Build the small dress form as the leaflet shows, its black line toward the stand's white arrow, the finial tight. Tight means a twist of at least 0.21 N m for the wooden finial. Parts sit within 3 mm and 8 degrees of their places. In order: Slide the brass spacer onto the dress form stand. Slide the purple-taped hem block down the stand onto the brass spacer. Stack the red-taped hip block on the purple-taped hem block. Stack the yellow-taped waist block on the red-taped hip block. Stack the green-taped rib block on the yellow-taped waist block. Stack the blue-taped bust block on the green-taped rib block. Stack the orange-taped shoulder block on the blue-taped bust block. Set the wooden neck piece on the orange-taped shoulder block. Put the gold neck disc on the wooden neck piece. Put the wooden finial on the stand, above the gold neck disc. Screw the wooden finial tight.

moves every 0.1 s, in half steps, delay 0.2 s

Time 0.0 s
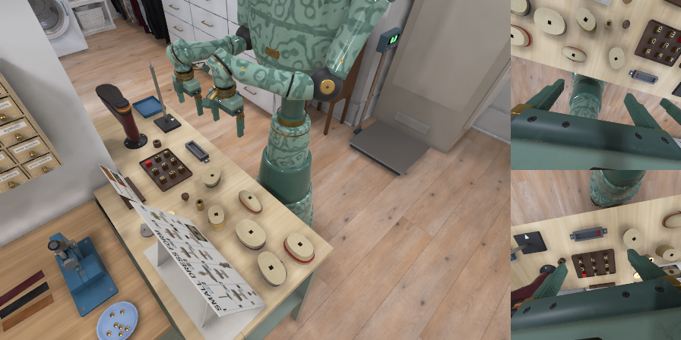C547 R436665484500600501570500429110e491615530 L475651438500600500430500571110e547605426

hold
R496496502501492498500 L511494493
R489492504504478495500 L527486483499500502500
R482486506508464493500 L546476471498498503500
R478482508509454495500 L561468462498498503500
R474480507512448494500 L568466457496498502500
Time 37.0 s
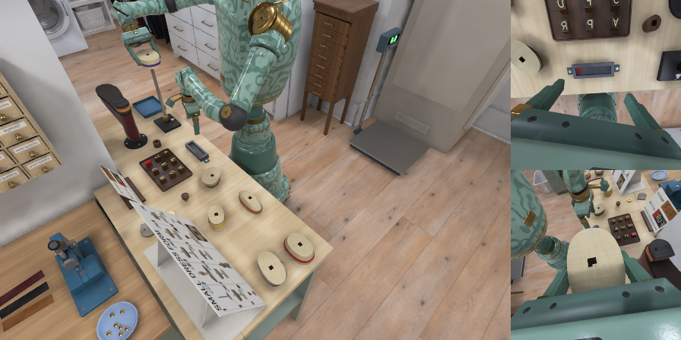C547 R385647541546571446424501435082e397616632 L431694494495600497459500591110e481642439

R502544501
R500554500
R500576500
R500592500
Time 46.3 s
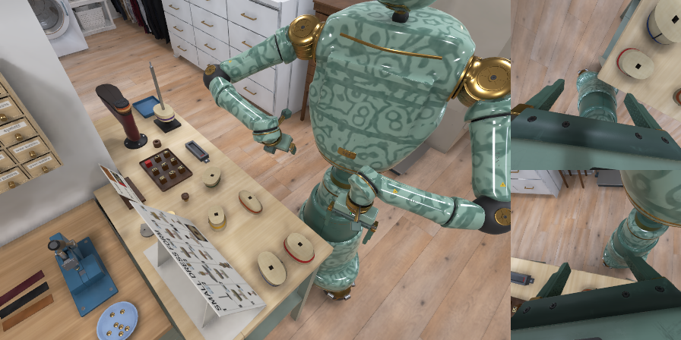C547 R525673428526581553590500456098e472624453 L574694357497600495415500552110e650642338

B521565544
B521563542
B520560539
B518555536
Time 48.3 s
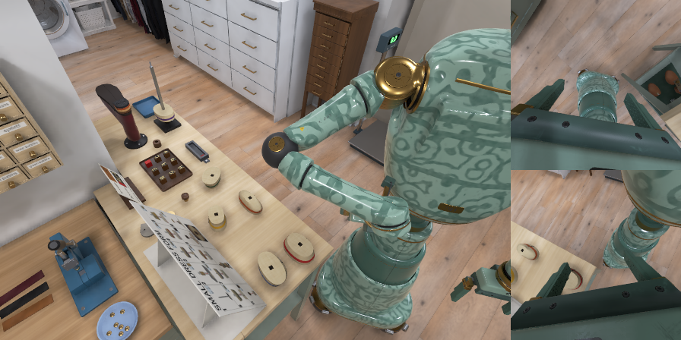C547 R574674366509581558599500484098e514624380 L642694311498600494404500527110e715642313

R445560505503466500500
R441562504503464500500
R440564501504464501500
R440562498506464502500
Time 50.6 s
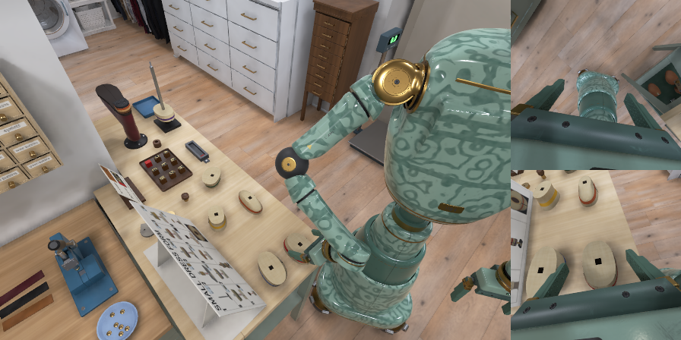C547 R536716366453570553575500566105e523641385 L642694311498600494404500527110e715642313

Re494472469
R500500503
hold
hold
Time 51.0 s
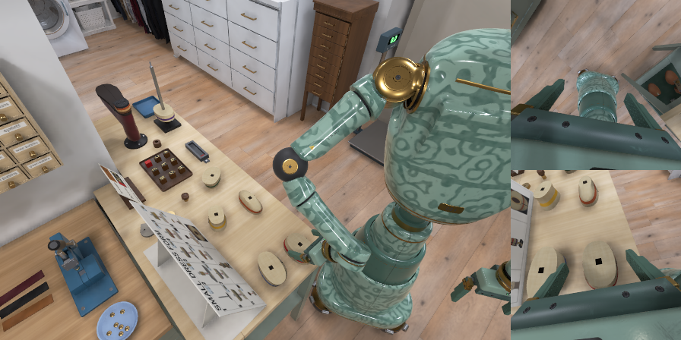C547 R536716365453570553575501566105e521634377 L642694310498600494404500527110e715642313

R500498500
hold
R499502502
R493522509
R485542516
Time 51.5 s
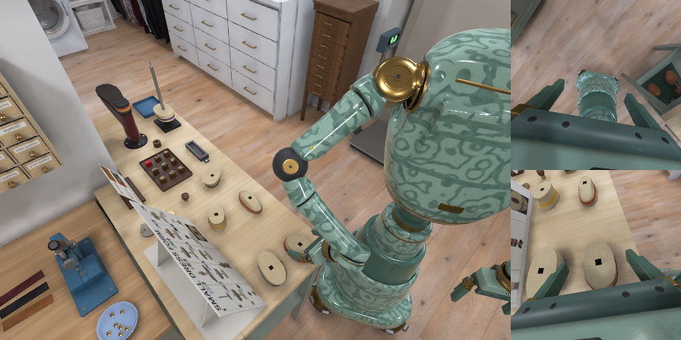C547 R536716366453570553575500566105e521634377 L642694310498600494404500527110e715642313

R489552514
R495548506498498499500
R499536502
R500524500
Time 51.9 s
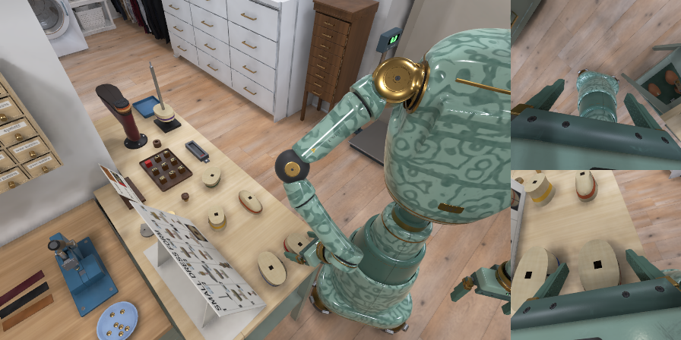C547 R534726368453570553575500566105e524639379 L642694311498600494404500527110e715642313

R502512501
hold
hold
R500498500500500500460
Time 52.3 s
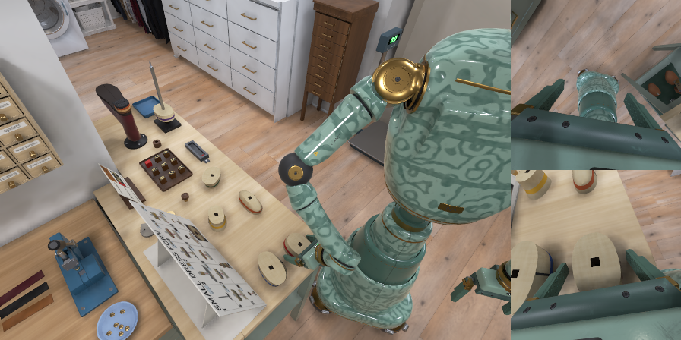C547 R534729368453571553575500566105e525641379 L642694310498600494404500527110e715642313

R500500500500500500460
R500500500500500500460
R500500500500500500490
R500496500500500500490
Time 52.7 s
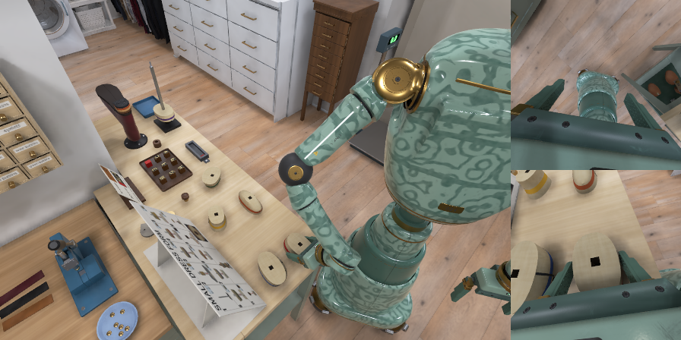C547 R534729368453571553575500566080e525641379 L642694310498600494404500527110e715642313

R500480500500500500490
R497458500
R482436501500494500500
R464422500500488500500
R443420501502484501500
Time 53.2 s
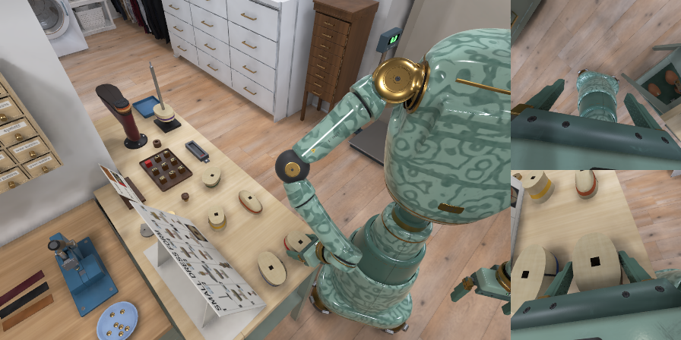C547 R533721368452571551574501568080e521636381 L642694310498600494404500527110e715642313

R426422500502484501500
R418428501500484500500
R413430500500484500500
R412432499502482501500
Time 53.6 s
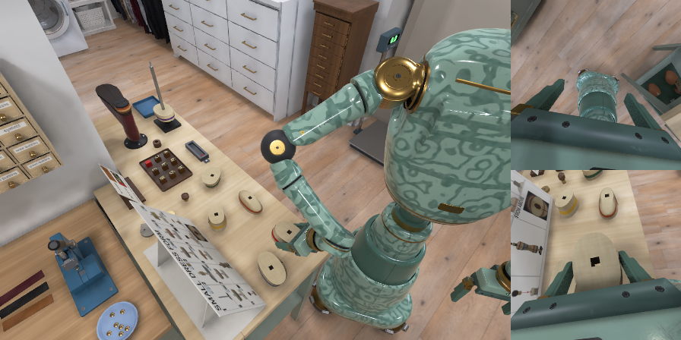C547 R518705368447572545565500576080e511623389 L642694310498600494404500527110e715642313

R413432500502484501500
R414432498499484502500
R413432500499484502500
R414430498500484500500
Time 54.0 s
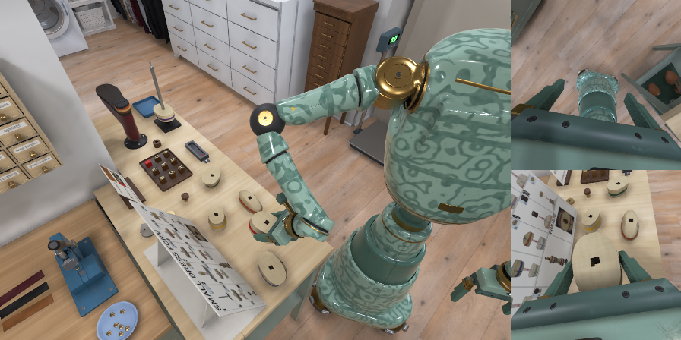C547 R502692368442571540557500582080e506614398 L642694310498600494404500527110e715642313

R417428498500486500500
R417428498499486502500
R419426499500486503500
R419424499502486501500
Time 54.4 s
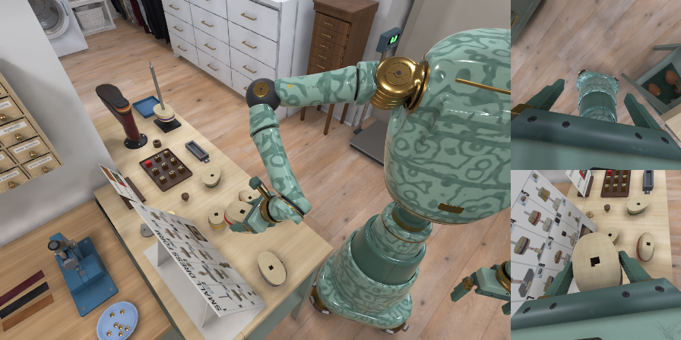C547 R482675367438572532546501589080e504601412 L642694310498600494404500527110e715642313

R422424499502486501500
R426426500500486503500
R432432499499486502500
R446444500499486502500
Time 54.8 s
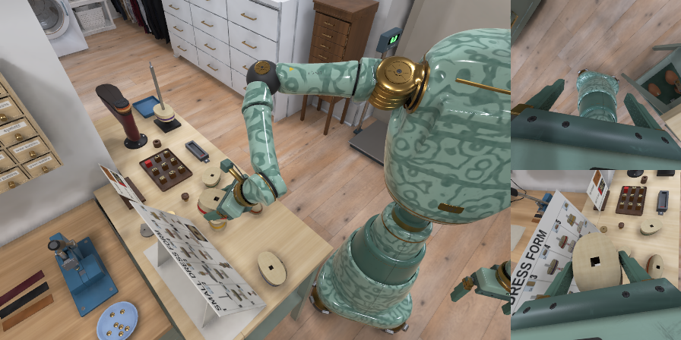C547 R467662367435571527538500592080e504596419 L642694310498600494404500527110e715642313

R464460500500488503500
R482478501
R494492501500498500500
hold
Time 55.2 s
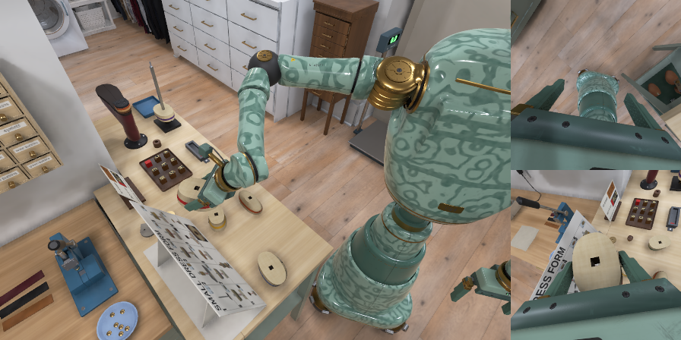C547 R456651367432570521529501596080e505592424 L642694311498600494404500527110e715642313

hold
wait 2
R501500498
hold
R500500500
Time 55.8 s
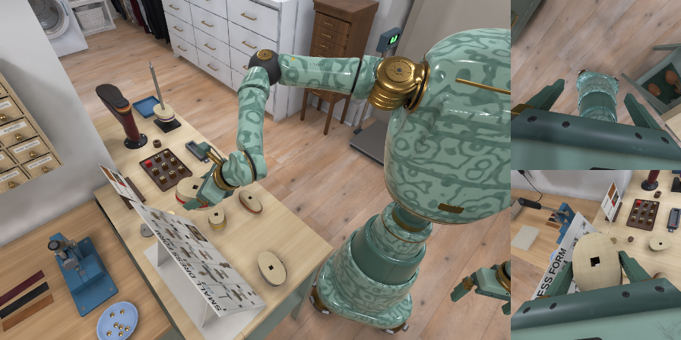C547 R456651367432571520529501596080e505592424 L642694310498600494404500527110e715642313

hold
R502500501
hold
B500498498
B498493494
B496486487
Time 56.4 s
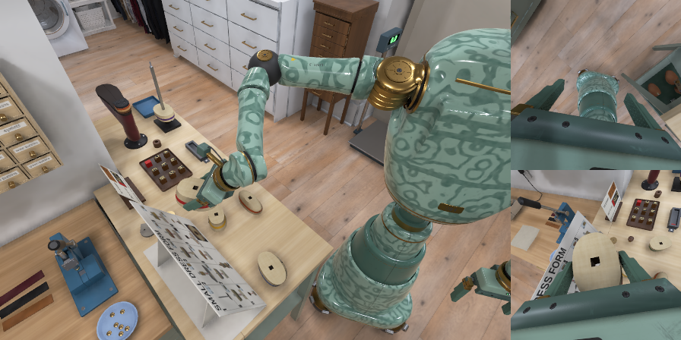C547 R456651367432571520529501596080e505592425 L641694310498600494404500527110e715642313

B494478479
B493472473
B491467469
B490463465
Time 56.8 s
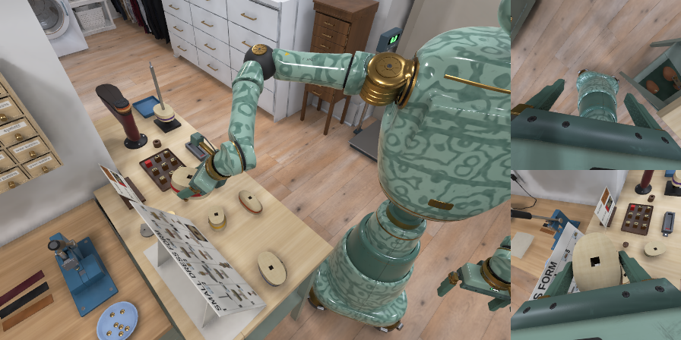C547 R448651382433571524535501594080e499592437 L629694315498600494405500533110e703642314

B489461462
B489460461
B489461463
B490463465
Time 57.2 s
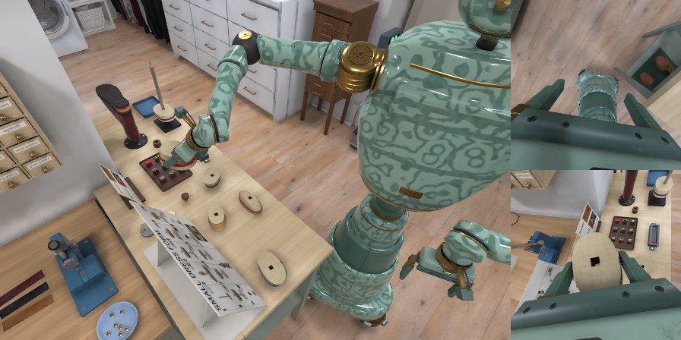C547 R435651408436571530543501590080e493592455 L609694325498600495409500541110e686642316

B491467469
B493472474
B495479479
B497486486
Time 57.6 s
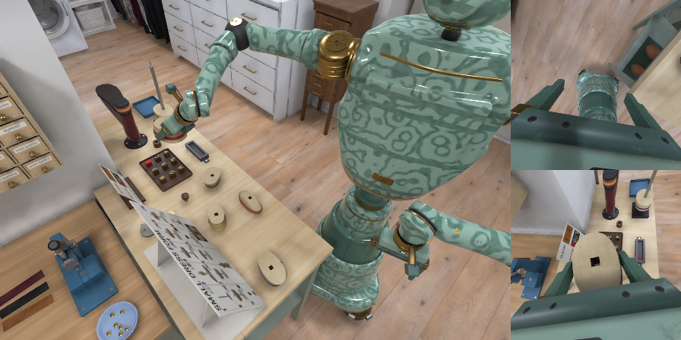C547 R423652440440571537553501585080e485592483 L588694338497600495414500551110e660642322

B498493493
B499495495
B500489490
B501480482
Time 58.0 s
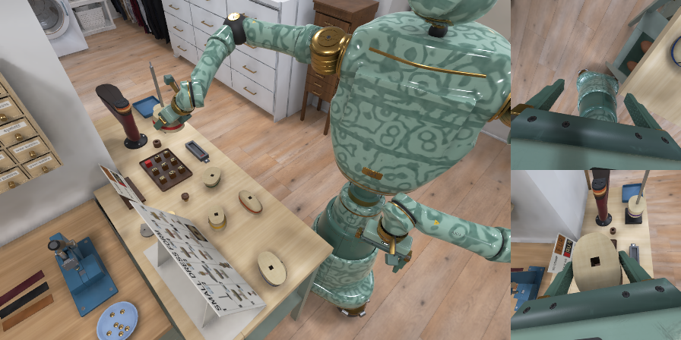C547 R421651448441571539555501583080e484592490 L582694342497600495415500553110e653642323

B501471474
B501464467
B501458463
B501455460
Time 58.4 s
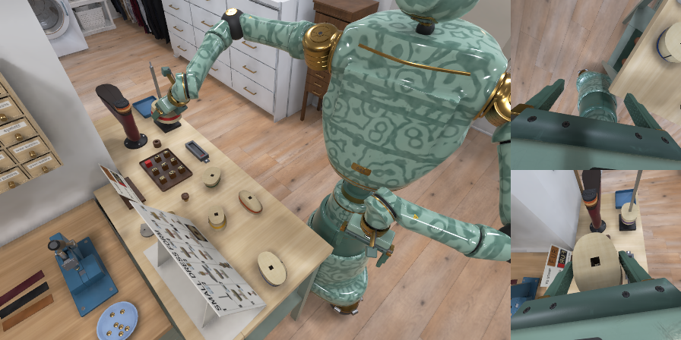C547 R415651464443571542560501580080e481592499 L570694348496600495419500558110e643642325

B501455459
B500456459
B500459462
B501463467
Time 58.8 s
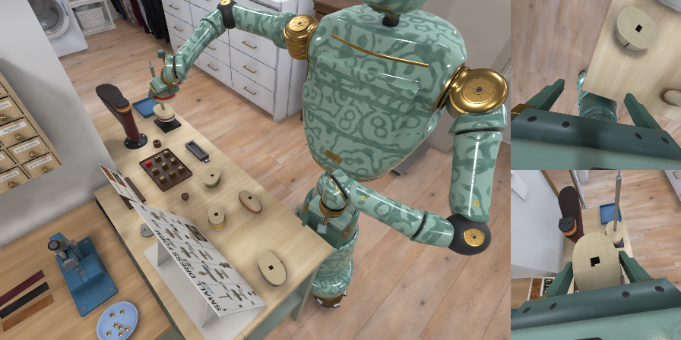C547 R405652497449571548569501572080e475592523 L545694363496600496426500567110e616642331

B501470473
B501479481
B500488489
hold
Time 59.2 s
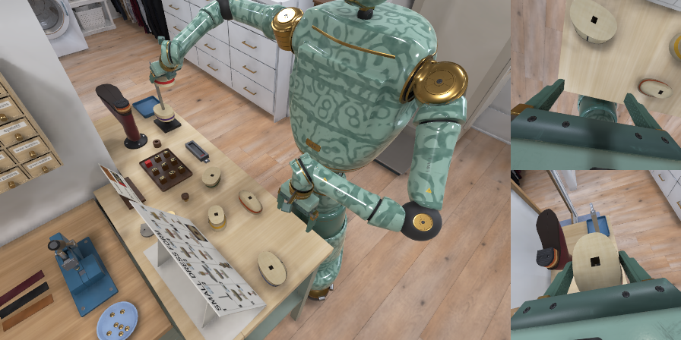C547 R400652525454571553576501565080e472592547 L527694378496600496433500574110e591642341

hold
hold
hold
hold
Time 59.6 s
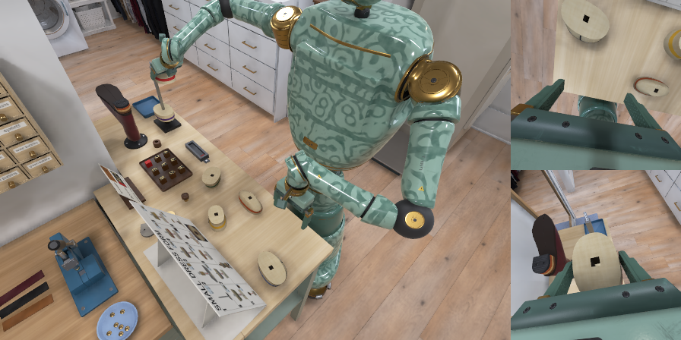C547 R401651526454571554576501565080e472592548 L526694379496600496433500575110e589642341

hold
hold
R498474503
R491450511
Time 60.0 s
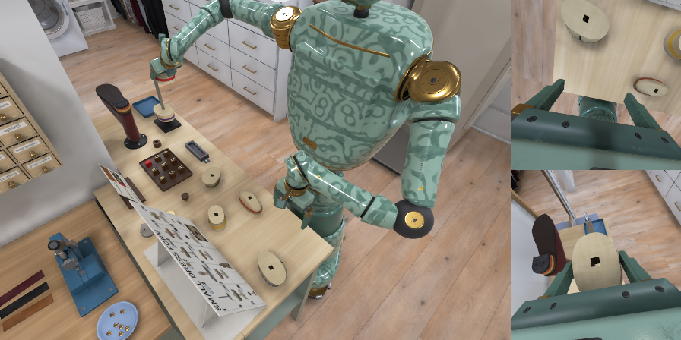C547 R400651526454571554576501565080e472592548 L526694379496600496433500575110e589642341

R474438530
R456440549
R440456562502498501500
R438476565
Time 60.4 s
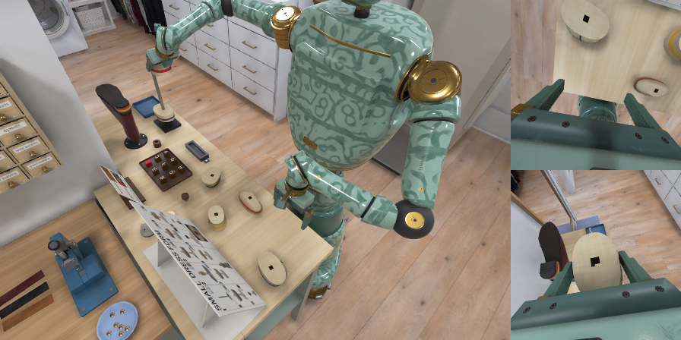C547 R395640532454571553576500565080e474590550 L526694379496600496433500575110e589642341

R448496556
R462510541
R479522524
R491528511
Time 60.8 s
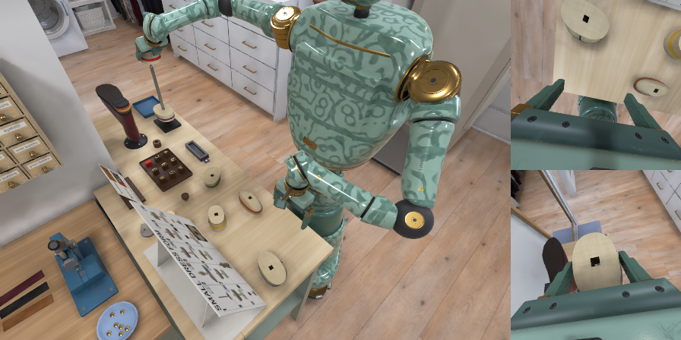C547 R384639544454571553576500565080e473591548 L526694379496600496433500575110e589642341

R498530503
R500530500
R501530498
R503530500
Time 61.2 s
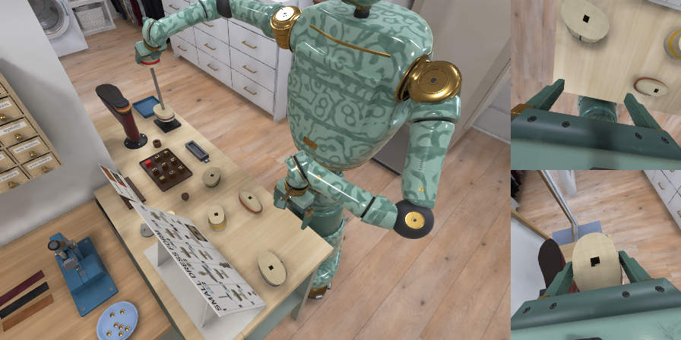C547 R382645545453570554576500566080e472592547 L526694379496600496433500575110e589642341

R503532500
R501536498
R501548498
R503564500
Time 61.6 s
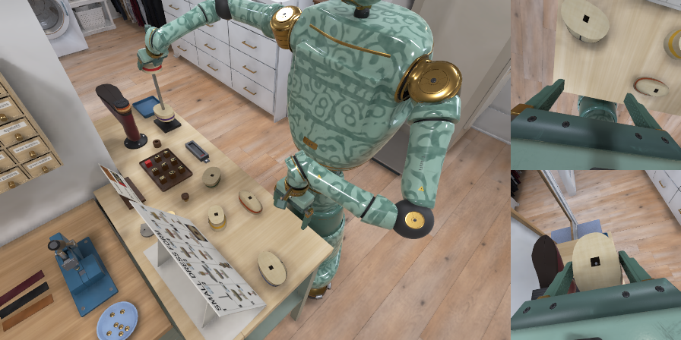C547 R382652545453570554576500566080e471593546 L526694379496600496433500575110e589642341

R500582500
R501598498
R501604498
R503606500
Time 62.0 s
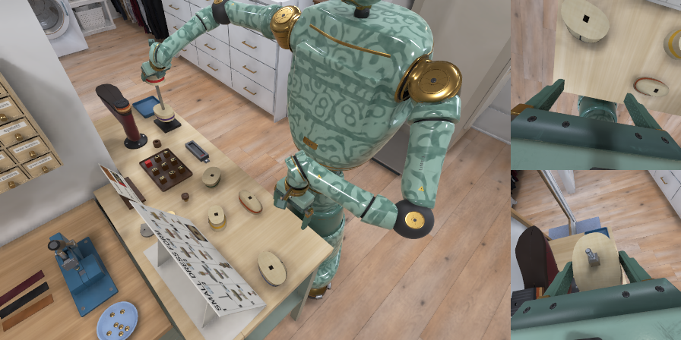C547 R382666545453570554576500565080e468596544 L526694379496600496433500575110e589642341

R503606500
R501602498e479548453
R501588498e481550454
R501570498e490544461
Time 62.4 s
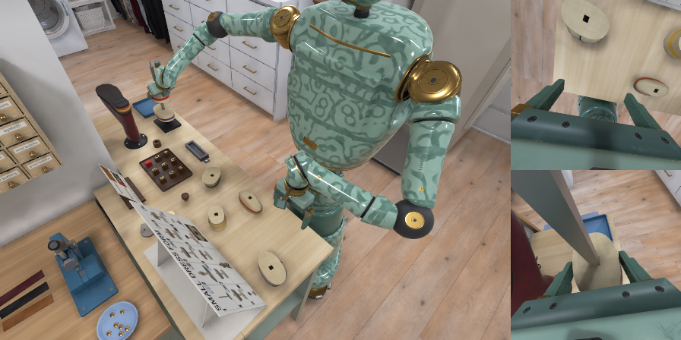C547 R383692545453570554575500566080e462609534 L526694379496600496433500575110e589642341

R503552500
R501532498
R501514498
R501504498
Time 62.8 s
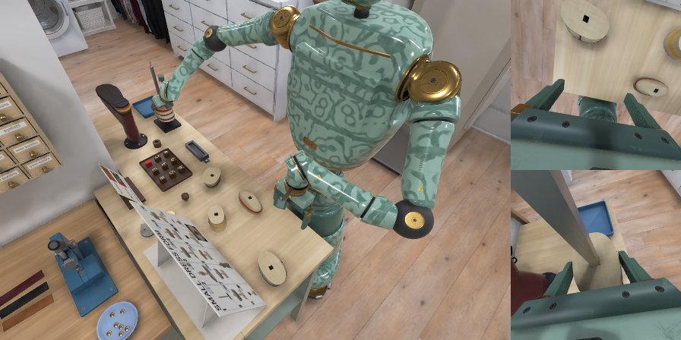C547 R382704545453570554575500566080e461617527 L526694379496600496433500575110e589642341

hold
hold
R500498500500500500516
hold
hold
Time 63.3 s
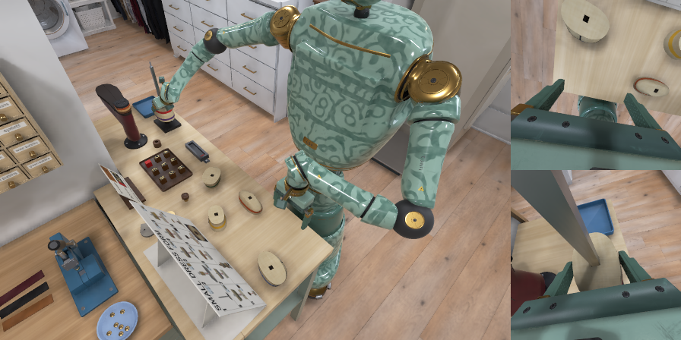C547 R382705545453570554575500566080e461617526 L526694379496600496433500575110e589642341

hold
R508488493
R519472479
R532456459498492499500
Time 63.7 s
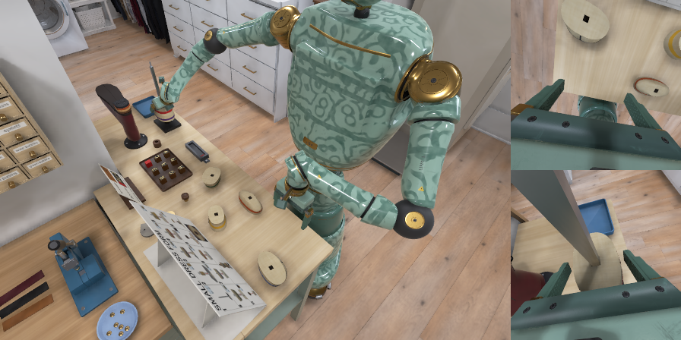C547 R383705545453570554575500566096e461617526 L526694379496600496433500575110e589642341

R543448442498480499500
R547456422498466499495
R546480406498454499500
R547498396498446499497
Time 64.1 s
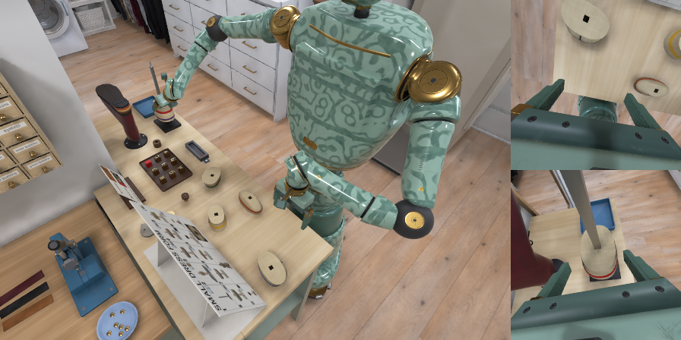C547 R391695533447571546566500575092e464607537 L526694379496600496433500575110e589642341

R545510392498442496500
R546514388498442496500
R547516389500442497500
R549516391498442499500
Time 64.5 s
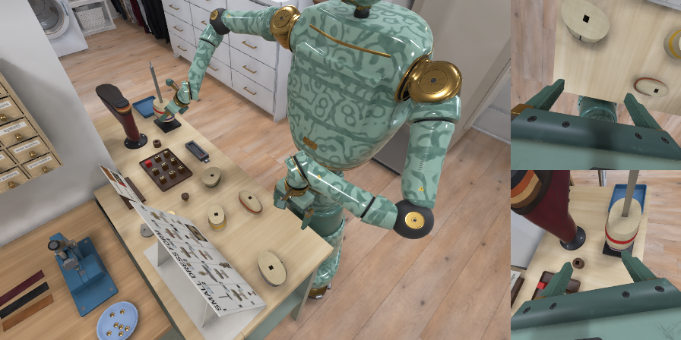C547 R400696510434572521531500595089e466605540 L526694379496600496433500575110e589642341

R549516391498442499500
R549516391498442499500
R552516390500442500500
R553514391500442500500e487516477
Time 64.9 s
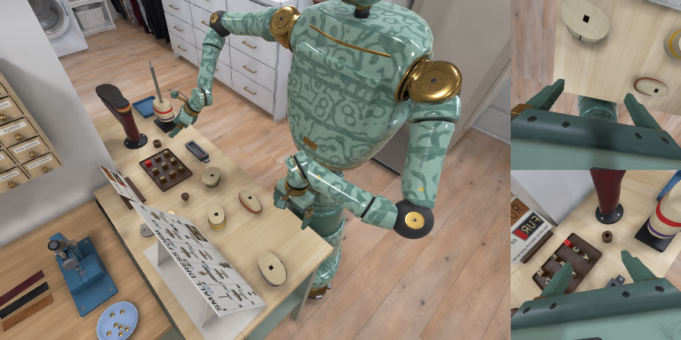C547 R409698490431573496494500600089e466606539 L526694379496600496433500575110e589642341

R554514390498442499500
R553510391498444499500
R556510394500444500500
R558508395499444502500
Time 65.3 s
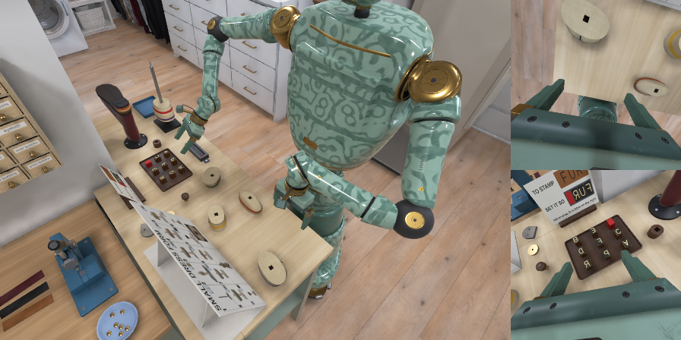C547 R421702464441573466450500586089e463611534 L526694379496600496433500575110e589642341

R558506395499444502500
R559506396497442500500
R561506398497444500500
R563506399497444500500
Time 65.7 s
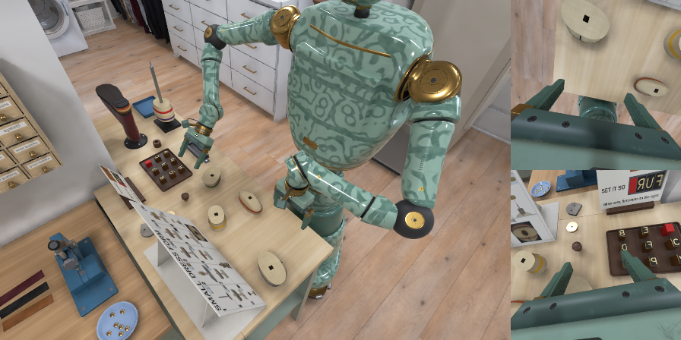C547 R432704444456572447422499563089e461615528 L526694379496600496433500575110e589642341

R564506400497444500500
R564508403498444499500
R564512403500444500500
R563518407500444500500
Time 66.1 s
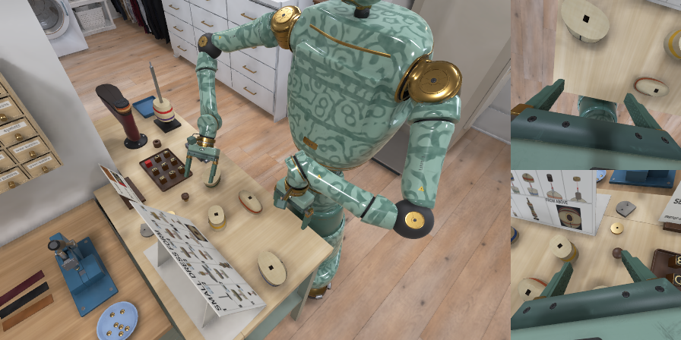C547 R445705423482571432403500526089e456618516 L526694379496600496433500575110e589642341

R561526413498446499500
R550532430498454499500
R535538453500466500500
R520532475500478500500
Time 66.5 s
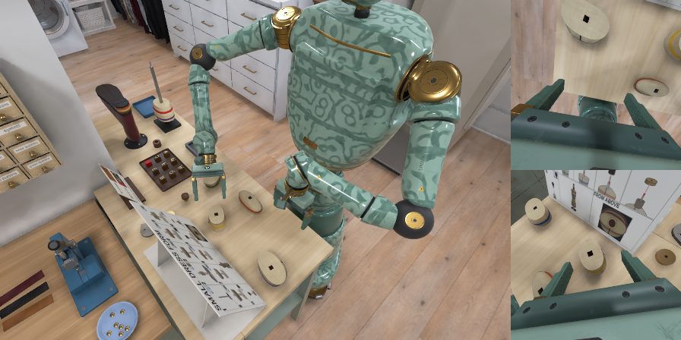C547 R459711402512571430402500483089e452619489 L526694379496600496433500575110e589642341

hold
hold
hold
hold
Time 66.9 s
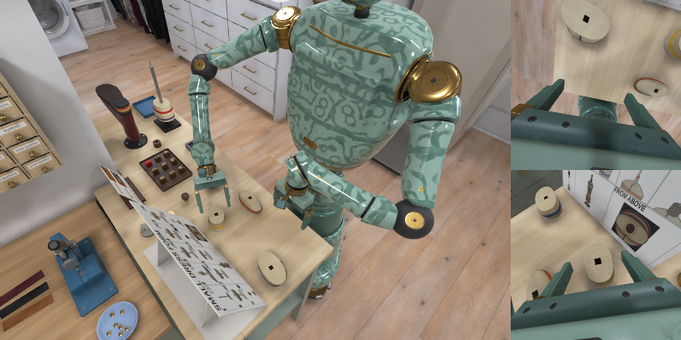C547 R462715398519571432404500473089e454622483 L526694379496600496434500575110e589642341

hold
R499500502
hold
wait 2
R504520488
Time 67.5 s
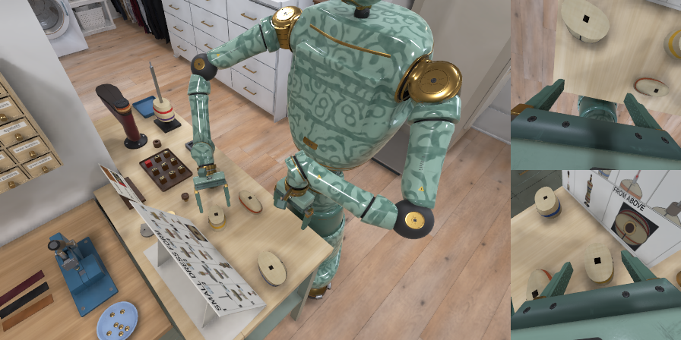C547 R461715398519571432404500473089e454622484 L526694379496600496433500575110e589642341

R509542476
R509552479
R502548491
R500538500
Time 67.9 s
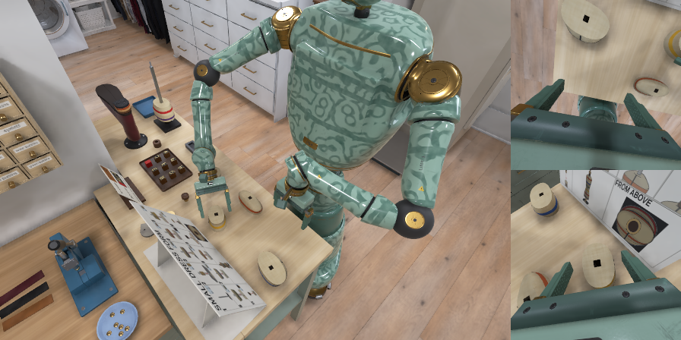C547 R463722395519571432404501473089e458629479 L526694379496600496433500575110e589642341

R500526503499500502460
R500512500500500500460
R500504500502500501460
R500498500500500500460
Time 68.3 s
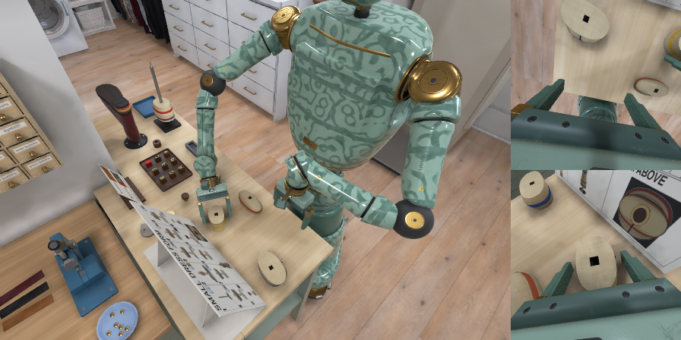C547 R463729395519570432404500473072e461634478 L526694379496600496433500575110e589642341

R502496501500500500490
R500478500500500500490
R498456503500504500490
R483438522500516500500
